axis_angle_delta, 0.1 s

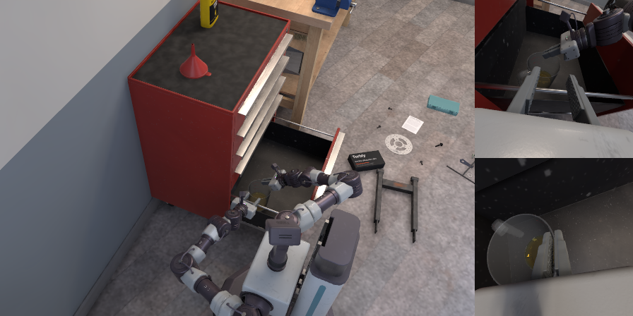R 296 -592 290, 75 -7 -66, -10 -100 -1, 6. L 280 -410 403, -11 -91 -39, -99 12 0, 48. Camera -25 687 2093, 22 -59 -78, -92 -39 4

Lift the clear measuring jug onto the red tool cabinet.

right position: -0.2 0.3 0.1; rotation: -0.02 -0.01 1.00 6.0; gripper: 0.0
left position: 0.0 0.0 0.0
